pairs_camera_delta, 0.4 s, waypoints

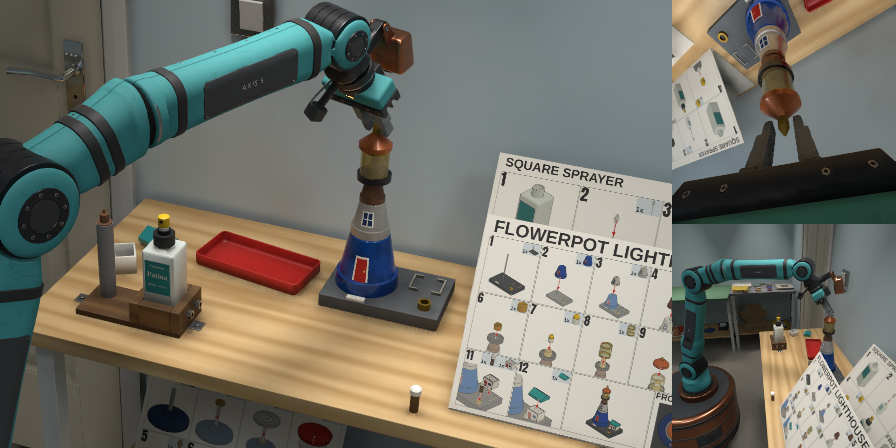R 68 -161 1818, 31 51 80, -79 -34 52, 25. Camera 1069, 5 -87 -49

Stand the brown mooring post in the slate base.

position x=-8 y=-26 z=-37 rotation rx=+0.7 ry=+0.3 rz=-0.5 grip=+17
